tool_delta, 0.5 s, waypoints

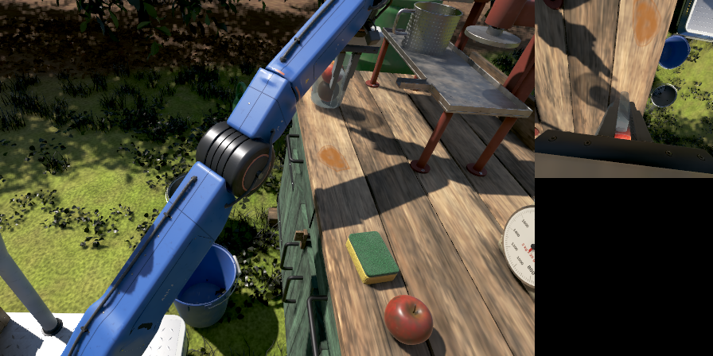R 241 411 876, 0 98 21, -100 0 -4, 22. Camera 1392, 6 67 74, 100 -9 0

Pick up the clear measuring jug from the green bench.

R499500468501492500478
